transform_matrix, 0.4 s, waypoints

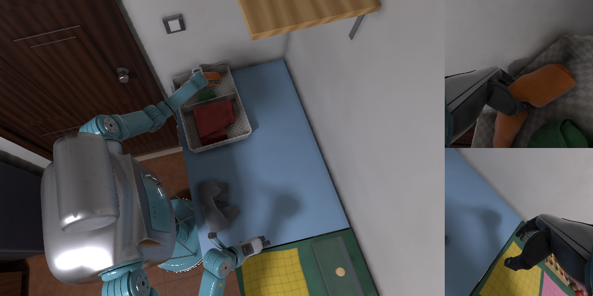R 406 -237 993, 11 0 -99, 99 0 11, 56, tips 15 11 124, 21 82 125, 4 82 125. L 444 637 850, 0 14 -99, -4 -99 -14, 15, tips 14 -30 124, 21 -62 125, 4 -59 125. Base. Camera 363 -256 2044, 5 37 -93, 95 -32 -7
right matrix: -0.005 0.994 0.105 0.406 1.000 0.004 0.005 -0.237 0.005 0.105 -0.994 0.993; gripper: 0.056; thumb: 0.015 0.011 0.124; index: 0.021 0.082 0.125; middle: 0.004 0.082 0.125
left matrix: 0.999 -0.039 -0.001 0.444 -0.038 -0.990 0.139 0.637 -0.007 -0.139 -0.990 0.850; gripper: 0.015; thumb: 0.014 -0.030 0.124; index: 0.021 -0.062 0.125; middle: 0.004 -0.059 0.125
base: 0.000 0.000 0.000

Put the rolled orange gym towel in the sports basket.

right matrix: -0.002 0.994 0.108 0.406 1.000 0.001 0.005 -0.237 0.005 0.108 -0.994 0.993; thumb: 0.015 0.012 0.125
left matrix: 0.999 -0.038 -0.001 0.444 -0.037 -0.990 0.140 0.637 -0.006 -0.140 -0.990 0.839; gripper: 0.000; thumb: 0.015 -0.036 0.123; index: 0.020 -0.059 0.124; middle: 0.004 -0.056 0.124
